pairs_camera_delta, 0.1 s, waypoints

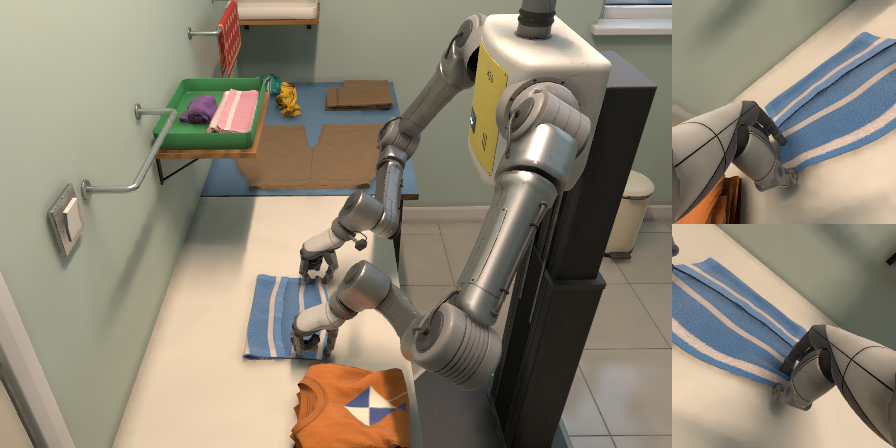R -46 143 1499, 0 83 56, -100 1 -1, 8, tips 16 34 132, 17 70 134, 7 47 76, -10 44 68. L -50 279 1299, 0 82 57, 100 -1 1, 24, tips 14 -22 134, 16 -79 135, 7 -47 80, -11 -44 71. Base. Camera 984, -1 -82 -57

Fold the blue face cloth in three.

R: position x=-2 y=+3 z=+2 rotation rx=+0.3 ry=+0.1 rz=-0.1 grip=-7 thumb thumb_x=-1 thumb_y=+3 thumb_z=-1 index index_x=+0 index_y=-5 index_z=-1 middle middle_x=+0 middle_y=+0 middle_z=-3 ring ring_x=+0 ring_y=+0 ring_z=-4 | L: position x=-2 y=+2 z=+1 rotation rx=+0.0 ry=+0.4 rz=+0.0 grip=-21 thumb thumb_x=+1 thumb_y=-17 thumb_z=-3 index index_x=+2 index_y=+16 index_z=-3 middle middle_x=+0 middle_y=+0 middle_z=-4 ring ring_x=+0 ring_y=+0 ring_z=-3 | base forward=-1 left=+0 turn_left=+0.0
